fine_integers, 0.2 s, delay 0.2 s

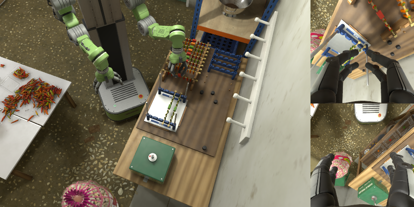R 441 -127 255, 0 0 -100, 0 100 0, 126, tips 18 -74 147, 18 74 147, -18 74 147, -18 -74 147. L 500 276 224, 33 -5 -94, 5 100 -4, 16, tips 18 16 147, 18 -16 146, -18 -16 147, -18 16 146. Base. Camera 1180 -143 1373, -42 17 -89, 38 92 -1
44058,-12687,25523,0,-31389,13,12610,1842,-7383,14667,1842,7364,14674,-1842,7364,14674,-1842,-7365,14673,49983,27614,22376,648,28066,-628,1641,1837,1625,14654,1842,-1616,14620,-1842,-1598,14655,-1842,1573,14647,0,0,0

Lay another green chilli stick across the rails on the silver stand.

44076,-12695,25521,0,-31411,30,12610,1842,-7381,14669,1842,7362,14675,-1842,7362,14675,-1842,-7362,14675,42173,35857,18799,-4659,27724,85,1654,1837,1601,14648,1842,-1586,14614,-1842,-1603,14629,-1842,1578,14620,3,-23,1
